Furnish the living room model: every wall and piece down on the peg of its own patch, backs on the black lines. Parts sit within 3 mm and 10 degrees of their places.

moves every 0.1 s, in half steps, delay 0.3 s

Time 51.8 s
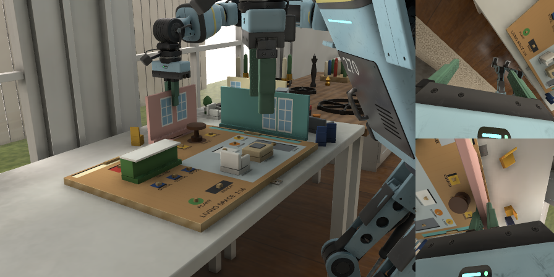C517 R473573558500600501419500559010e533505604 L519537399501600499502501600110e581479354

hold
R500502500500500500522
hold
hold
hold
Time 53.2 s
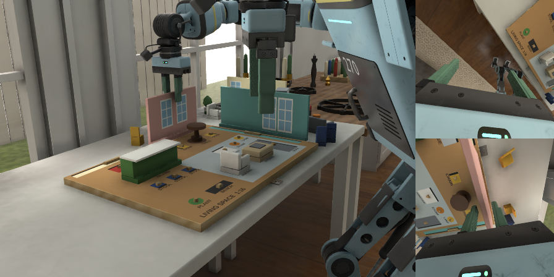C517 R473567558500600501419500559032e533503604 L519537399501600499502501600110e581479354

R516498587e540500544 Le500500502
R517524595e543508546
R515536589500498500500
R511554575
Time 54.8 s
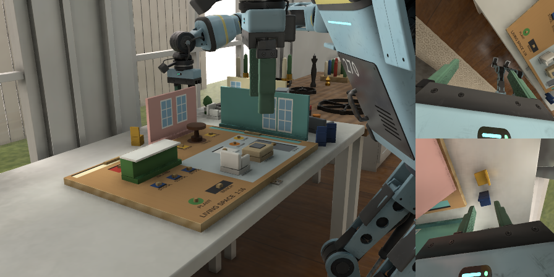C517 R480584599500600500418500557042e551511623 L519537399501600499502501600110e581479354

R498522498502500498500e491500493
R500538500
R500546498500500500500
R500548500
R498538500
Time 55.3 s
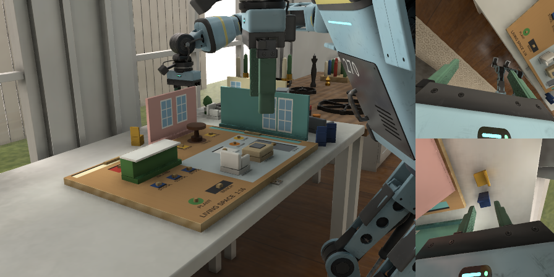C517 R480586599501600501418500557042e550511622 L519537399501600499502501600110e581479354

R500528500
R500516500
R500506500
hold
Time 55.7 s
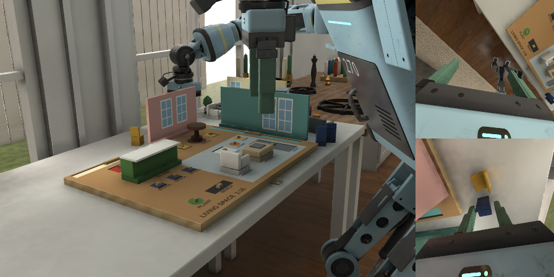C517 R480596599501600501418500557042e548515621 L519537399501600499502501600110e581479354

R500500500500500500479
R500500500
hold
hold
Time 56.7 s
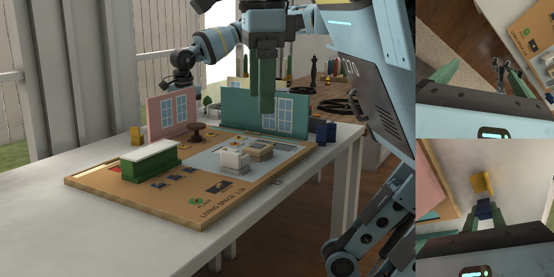C517 R480598599501600501418500557027e548516620 L519537399501600499502501600110e581479354

R502404482500492500500e509458505
R503402472500488498500
R502404462500484498500
R504408455500482500500
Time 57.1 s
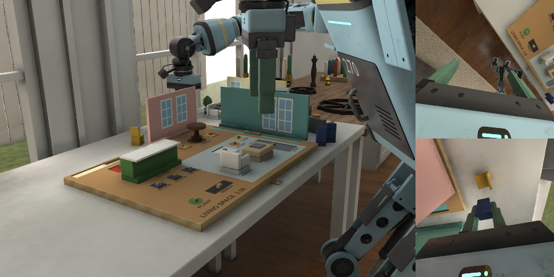C517 R480586598500600501417500555027e550511622 L519537399501600499501501600110e581479354

R503410449500480500500
R504418441500478498500
R503444425500470500500
R503472407500462500500e467478469
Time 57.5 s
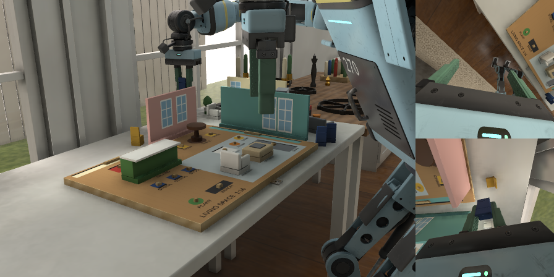C517 R480565590500600501411500546027e550503621 L519537399501600499501501600110e581478354

R504498399500460500500e462484461 Le500506498
R504508395500460500500
R506516397500460498500
R506518397498458500500
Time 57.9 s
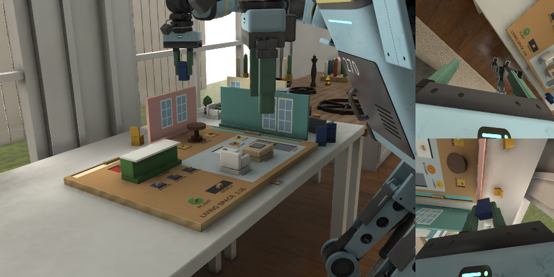C517 R481552574500600501403500526027e545498616 L519537399501600499501501600110e581478354

R506524399498460500500
R504526399498460500500e458504444
R504526399498460500500
R506528399500460500500
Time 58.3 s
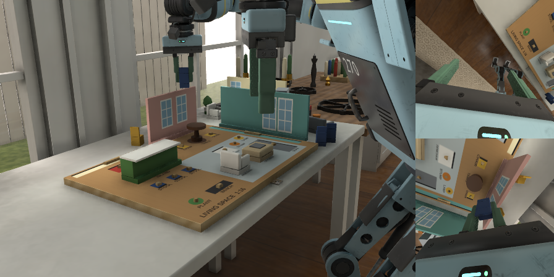C517 R482555552500600501400500495027e536497606 L519537399500600499502501600110e581479354

R506528399500460500500
R504526399500460502500
R504528399498460500500
R504528399498460500500
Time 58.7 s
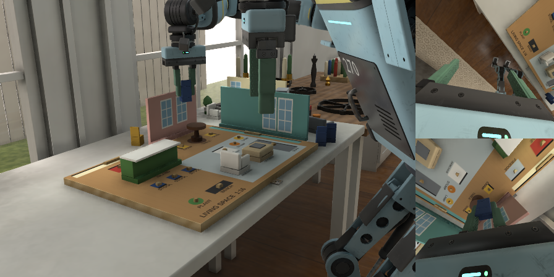C517 R484561530500600501406501466027e527499593 L519537399501600499502501600110e581479354

R505530401500460500500e478516418
R505534405500462502500e482514415
R504556421500470502500
R503576443498478500500
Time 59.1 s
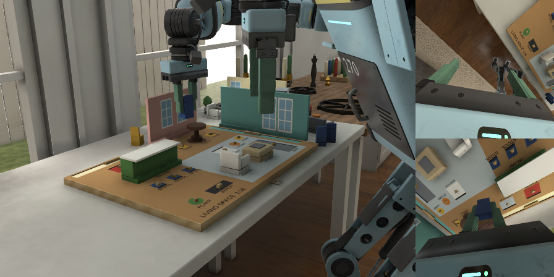C517 R485567508500600500421501439027e520503576 L519537399501600499502501600110e581479354

R501576464498486500500
R500566478500490500500
R501546486500494500500
R501528492
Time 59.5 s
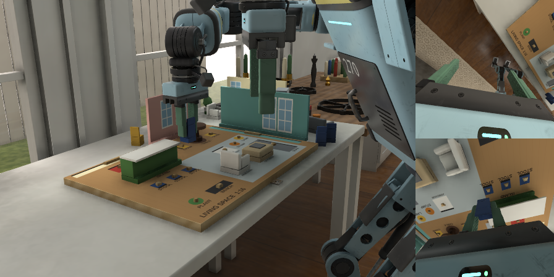C517 R486578491500600500437500422027e517509560 L519537399501600499502501600110e581479354

R500512496500498502500
hold
hold
hold
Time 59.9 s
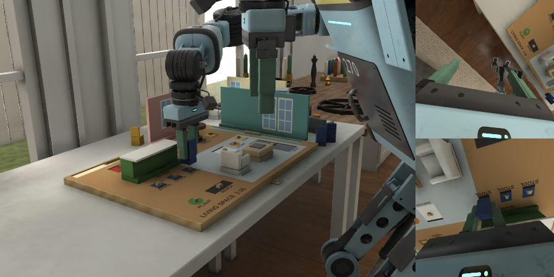C517 R486589487500600500441500419027e517516555 L519537399501600499502501600110e581479354

R500500502498502498500
R500504504
R500508502
R500510500
R500512500
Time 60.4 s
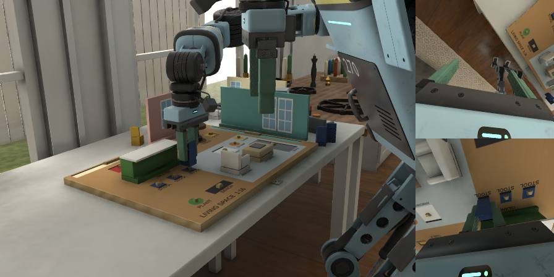C517 R486590487500600500441500419027e517516555 L519537399501600499502501600110e581479354

R500514500
R500512500
R500508500
hold
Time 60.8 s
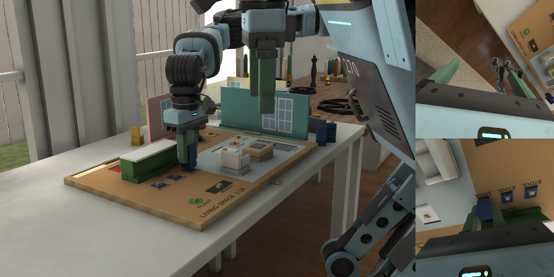C517 R486592488500600500441500419027e517517556 L519537399501600499502501600110e581479354

hold
R500502500500500500515
hold
hold
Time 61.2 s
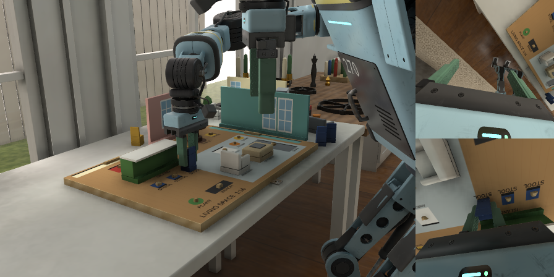C517 R486593488500600500441500419027e517518555 L519537399501600499502501600110e581479354

hold
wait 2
R500482500
R500462502
R500434502
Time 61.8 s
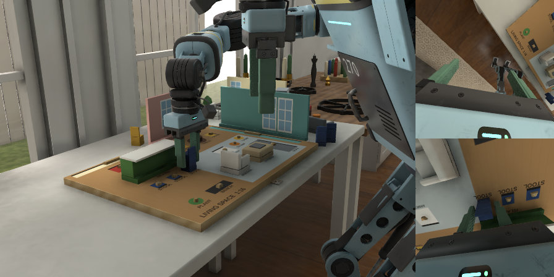C517 R486594488500600500441500419042e517518555 L519537399501600499502501600110e581479354

R503418506500502500500
R504410522500508500500
R506418546500514500500
R511444573500520500500e511458573
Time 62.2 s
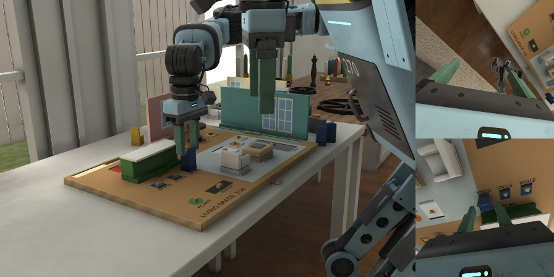C517 R486583488500600500441500420042e517514557 L519537399501600499502501600110e581479354

R515470595500528498500
R516484605500532498500
R516486607500532498500
R516486607502532500500
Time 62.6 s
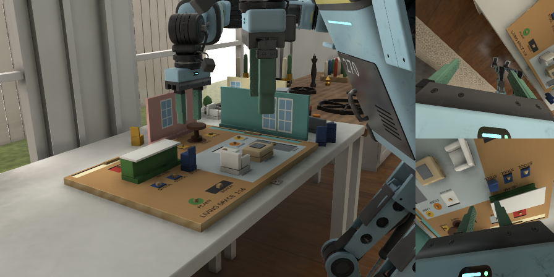C517 R488569500499600499431499427042e518504567 L519537399501600499502501600110e581479354

R516486607502532500524
R516486607502532498500e548490586
R516484605500532498500e554486581
R516484605500532500500
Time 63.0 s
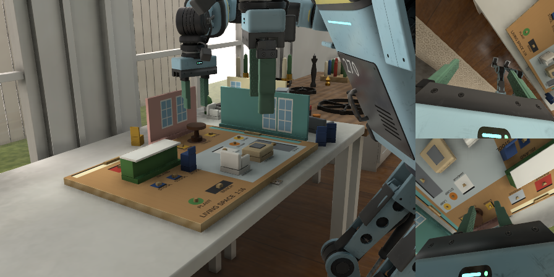C517 R491565523499600500416499446045e524502589 L519537399501600499502501600110e581479354

R516486607502532500500
R516486607502532500500
R516486607500532498500
R516488607500532498500
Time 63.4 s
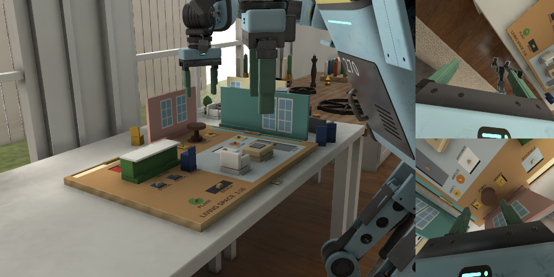C517 R495562546500600499405500468066e536500607 L519537399501600499502501600110e581479354

R516492607502532500500e569502552
R514496605502532500500e566504544
R514500607500532500500e568510540
R516504609500532500500
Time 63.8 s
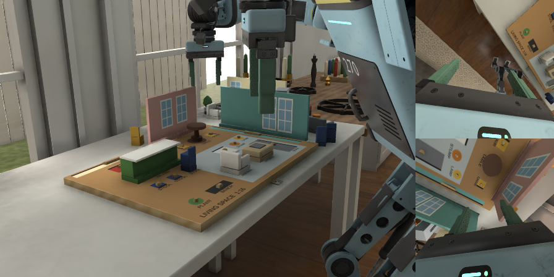C517 R498559569500600500400500492066e551501622 L519537399501600499502501600110e581479354

R516506607502532500500
R516512605502532500500
R516518603502532500500
R515538595500528500500
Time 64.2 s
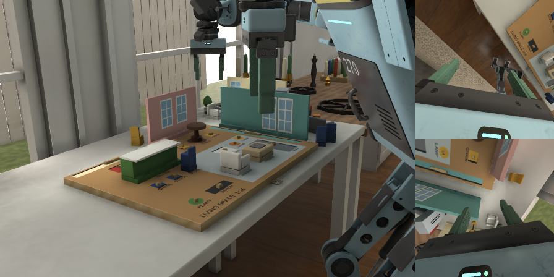C517 R502559592500600500401500516066e566503631 L519537399500600499502501600110e581479354

R512560583500524500500
R509576575502522500500
R508580567502522500500
R507570556500518500500
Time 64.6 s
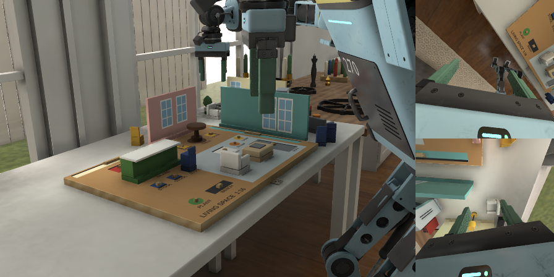C517 R505566613500600500407500537066e577507635 L519537399500600499502501600110e581479354

R506556544500514500500
R505538530500508500500
R504524518500504500500
R501510506500502502500
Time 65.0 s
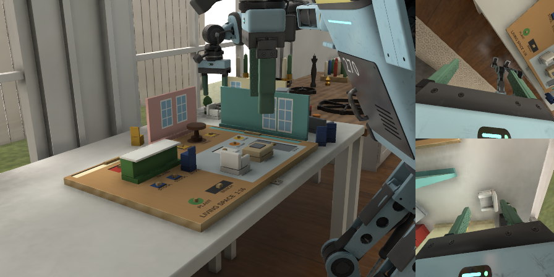C517 R507581627501600500414501550066e581511636 L519537399501600499502501600110e581479354

hold
R500500500
hold
R500502500
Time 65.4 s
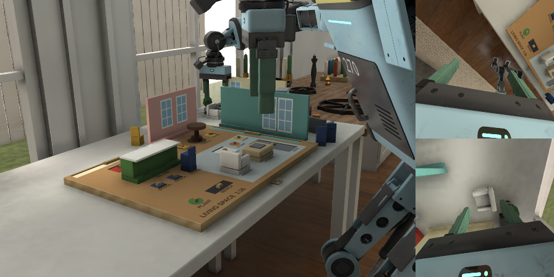C517 R507586630500600500415500553066e581512636 L519537399501600499502501600110e581479354

R500510500
R498522498
R498540498
R500550500e484502498
R500550500
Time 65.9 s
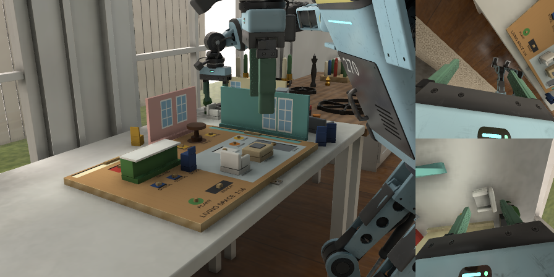C517 R507587630500600500415500553066e581512636 L519537399501600499502501600110e581479354

R498538500500502500500
R500528498
R500516500
R500508500
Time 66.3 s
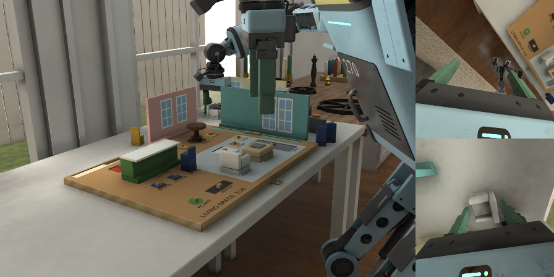C517 R507597630500600500415500553066e578513636 L519537399501600499502501600110e581479354

hold
hold
R500500500500500500479
hold
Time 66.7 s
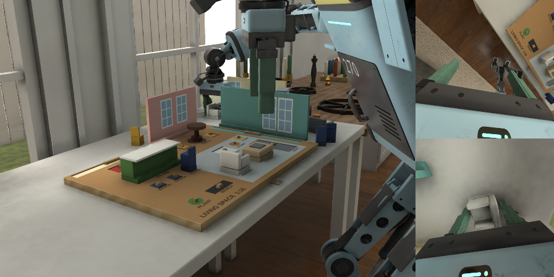C517 R507601630501600500416500554066e577514635 L519537399501600499502501600110e581479354

hold
hold
hold
hold
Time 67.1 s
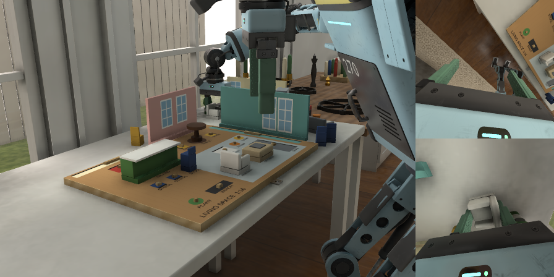C517 R507601630501600500416500554051e577514635 L519537399501600499502501600110e581479354

R501484494500500500490
R501464486
R500438476
R501418468
R502406462
R502400458
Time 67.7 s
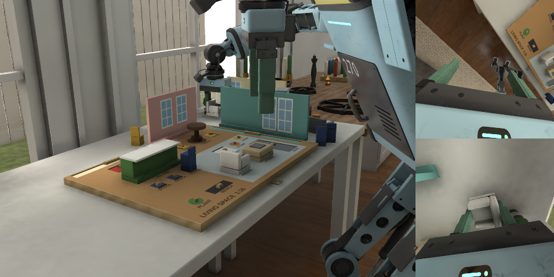C517 R507595628501600500416500554051e578513636 L519537399501600499502501600110e581479354

R502398456
R502402456
R503416443500502498500
R501434428e478478496
